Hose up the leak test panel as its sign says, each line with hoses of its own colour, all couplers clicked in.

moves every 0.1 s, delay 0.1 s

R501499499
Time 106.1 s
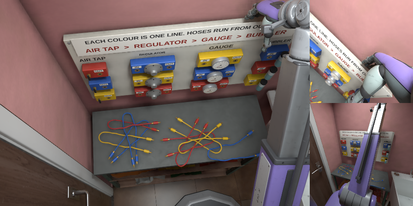C567 R574659372500600500477500597093t515490622i521603619m504605623r487605619l472601598e585628329

B498503500
B493510500
B486520500
R498499497 B479530500
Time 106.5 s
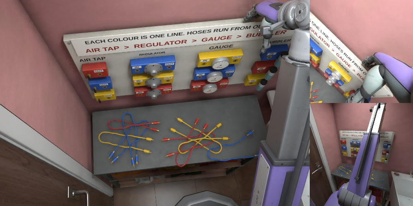C567 R573659370500600500477500597093t515490622i521603619m504605623r487605619l472601598e583627327

B474538500
B470544499
B468547499
B467548499
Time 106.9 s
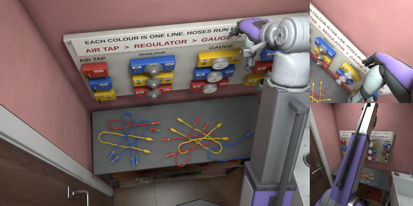C567 R559659354500600500477500597093t515490622i521603619m504605623r487605619l472601598e571628314

B468546500
B471543500
B475537500
B480530500
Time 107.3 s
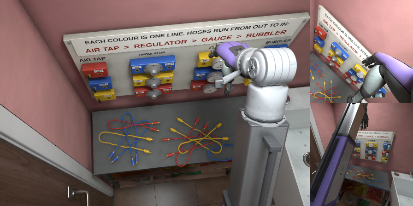C567 R543659337500600500477500597093t515490622i521603619m504605623r487605619l472601598e555628296

B485521500
B492511500
hold
hold
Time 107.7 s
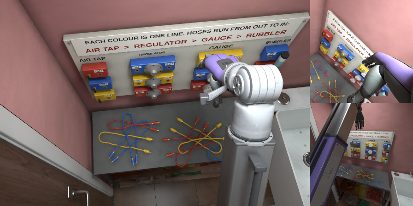C567 R537659330500600500477500597093t515490622i521603619m504605623r487605619l472601598e548628287

hold
hold
hold
hold
